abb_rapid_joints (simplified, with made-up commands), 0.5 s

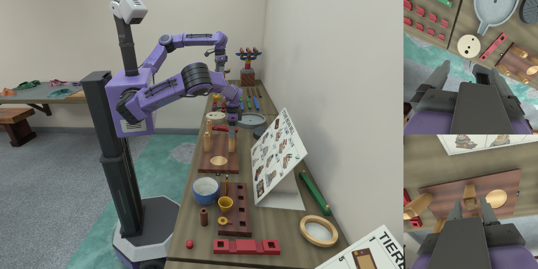R joints 121 25 49 97 -42 -74 90, 522 -114 911, 0 0 -100, -25 -97 0, 45. L joints 143 41 41 81 -18 -109 57, 557 319 1117, -1 1 -100, 0 -100 -1, 94. Torso joints 726. Base. Camera 247 -1053 1434, 11 87 -47, 99 -15 -4
T_ROB_R: MoveAbsJ [120.5,24.9,49.1,96.7,-42.3,-73.9,90.5], v10, fine, tool0;
T_ROB_R: g_MoveTo 44.9;
T_ROB_L: MoveAbsJ [143.2,41.5,41.4,80.6,-17.8,-109.3,57.4], v10, fine, tool0;
T_ROB_L: g_MoveTo 94.0;
Set_torso [725.7];
Set_base [0.0,0.0,0.0];

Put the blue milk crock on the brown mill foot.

T_ROB_R: MoveAbsJ [133.2,42.7,44.7,113.9,-43.2,-79.8,91.3], v200, fine, tool0;
T_ROB_R: g_MoveTo 27.9;
T_ROB_L: MoveAbsJ [143.2,41.4,41.4,80.6,-17.7,-109.4,57.5], v10, fine, tool0;
Set_base [0.1,0.0,0.0];
